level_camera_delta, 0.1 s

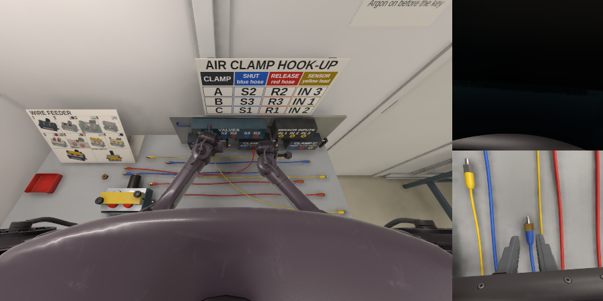R 222 727 305, 29 96 0, -1 0 -100, 22. L -70 716 401, 0 96 28, 100 0 0, 12. Base. Head 0 60. Camera 778, 0 87 49, 100 0 0

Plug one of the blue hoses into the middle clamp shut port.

R500503500 L500500499500500500488 B500500500 E499499
